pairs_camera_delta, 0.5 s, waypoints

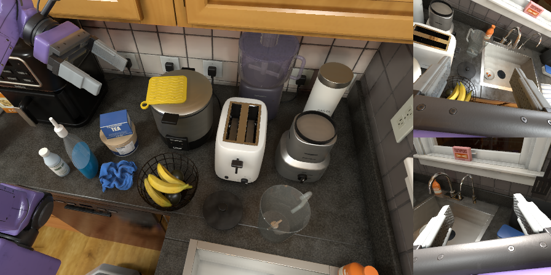R -145 632 72, 95 -13 29, 30 67 -68, 94. L -199 -129 516, 83 53 19, -23 64 -74, 94. Camera 815, -4 -58 -81

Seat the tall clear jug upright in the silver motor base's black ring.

R: position x=+1 y=+0 z=+0 | L: position x=+200 y=+48 z=+40 rotation rx=-0.9 ry=+4.0 rz=+2.3
